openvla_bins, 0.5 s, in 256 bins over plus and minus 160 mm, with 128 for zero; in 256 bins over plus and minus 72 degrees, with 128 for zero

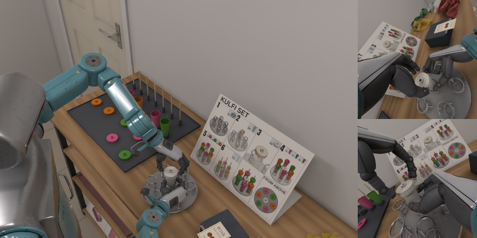R -27 228 1262, -19 -36 91, 98 -12 15, 16, tips 15 25 124, 16 68 125, 6 45 62. L -27 182 1228, -1 74 67, -99 -10 10, 55, tips 15 -12 125, 21 -81 125, 4 -82 125. Base. Camera 1083, 1 -74 -67

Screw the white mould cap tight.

128 128 128 128 128 128 3 128 128 128 128 128 128 128 128 128 129 128 129 129 56 63 146 128 128 128 128 128 128 128 128 128 128 128 128
